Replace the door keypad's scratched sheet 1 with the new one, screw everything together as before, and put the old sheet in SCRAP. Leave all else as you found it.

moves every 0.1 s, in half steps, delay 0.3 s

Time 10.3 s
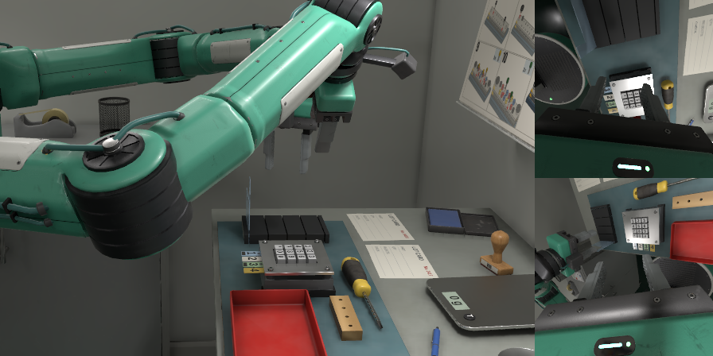C518 R525564505494579561508561421055e468558410 L514598556500600501597500476052e455558622

R512496487506502500500 L555542419500476497500
L556538421500476497500
L553536424499476499500
L549534431500478497500
L538526448500484497500
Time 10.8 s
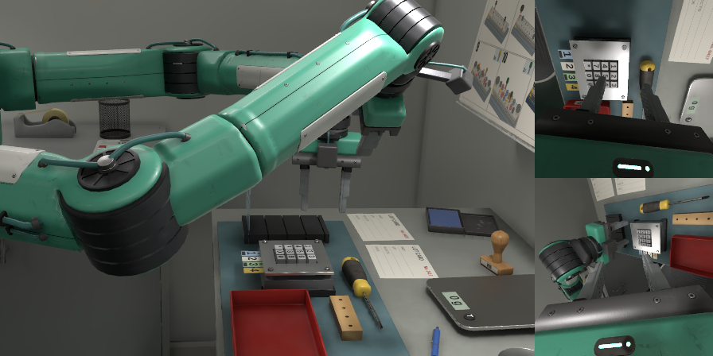C518 R534561496493571571507571430055e468560410 L530609534499600501600501499052e464563595

L525516465500490497500
L512506487
hold
hold
hold
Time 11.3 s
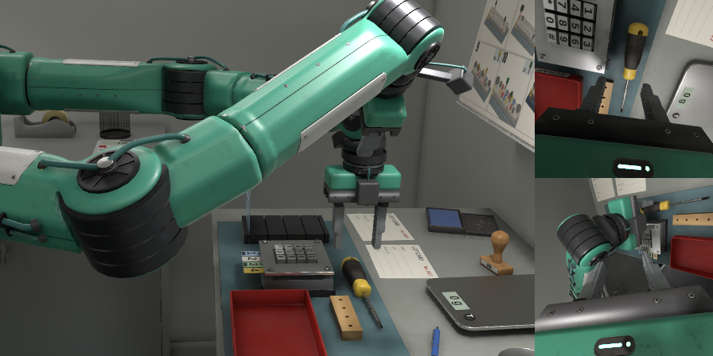C518 R534561496493571570507571430055e468560410 L540616520500600501599500514052e466565575

hold
hold
R496496502
R494496503 L496498504
hold
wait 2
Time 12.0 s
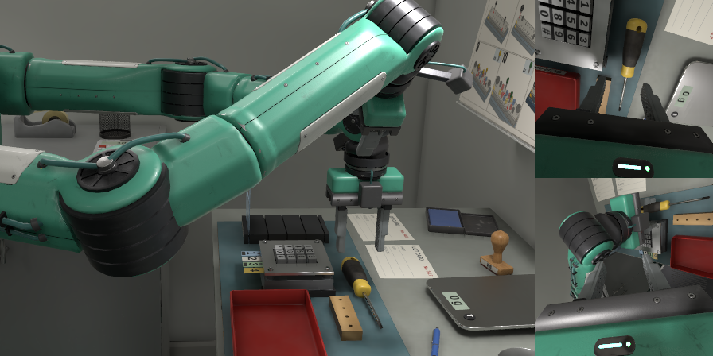C518 R534561497493571570507571430055e467560410 L541616520500600501599500514052e466565575

L500512503
L503530506
L506550508500498500500e501524482
L509562508e498528479
L506558506
